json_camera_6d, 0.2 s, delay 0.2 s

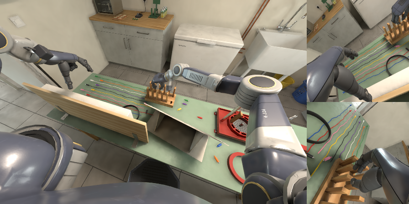R 32 -102 726, 1 41 91, -93 -32 15, 20, tips 15 29 125, 23 64 126, 6 64 125, -10 40 66, -21 39 60. L -318 -108 447, 0 59 81, -33 77 -55, 96, tips 15 12 123, 23 -106 124, 6 -106 125, -10 -40 66, -21 -39 60. Base. Camera 1471, 0 -58 -81
{"right": {"position": [0.032, -0.102, 0.726], "rotation": [-0.356, 0.851, -0.385, -0.934, -0.322, 0.152], "gripper": 0.020, "thumb": [0.015, 0.029, 0.125], "index": [0.023, 0.064, 0.126], "middle": [0.006, 0.064, 0.125], "ring": [-0.010, 0.040, 0.066], "little": [-0.021, 0.039, 0.060]}, "left": {"position": [-0.318, -0.108, 0.447], "rotation": [0.946, 0.263, -0.192, -0.325, 0.766, -0.555], "gripper": 0.096, "thumb": [0.015, 0.012, 0.123], "index": [0.023, -0.106, 0.124], "middle": [0.006, -0.106, 0.125], "ring": [-0.010, -0.040, 0.066], "little": [-0.021, -0.039, 0.060]}, "base": [0.000, 0.000, 0.000]}

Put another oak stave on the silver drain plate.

{"right": {"position": [-0.037, -0.120, 0.768], "rotation": [-0.329, 0.887, -0.324, -0.943, -0.295, 0.152], "gripper": 0.020, "thumb": [0.015, 0.029, 0.125], "index": [0.024, 0.065, 0.126], "middle": [0.006, 0.064, 0.125], "ring": [-0.010, 0.040, 0.065], "little": [-0.021, 0.039, 0.060]}, "left": {"position": [-0.319, -0.109, 0.447], "rotation": [0.946, 0.264, -0.191, -0.325, 0.766, -0.555], "gripper": 0.096, "thumb": [0.015, 0.012, 0.123], "index": [0.023, -0.106, 0.124], "middle": [0.006, -0.106, 0.125], "ring": [-0.010, -0.040, 0.066], "little": [-0.021, -0.039, 0.060]}, "base": [0.000, 0.000, 0.000]}
